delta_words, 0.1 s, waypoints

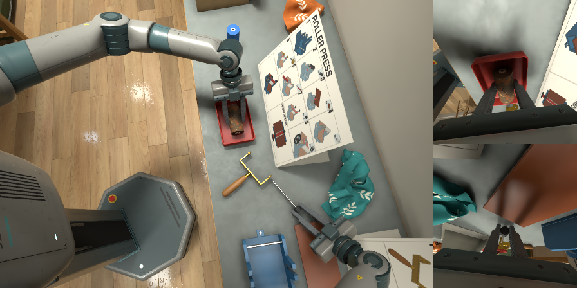R 229 867 10, -44 71 55, -78 0 -63, 24. L 24 858 335, 7 91 -42, 98 0 18, 47. Base. Camera 890, -5 96 27, 100 5 0

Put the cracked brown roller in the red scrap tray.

R right 0 tipaway 0 close 24 L right 0 tipaway 0 open 15 B500499500
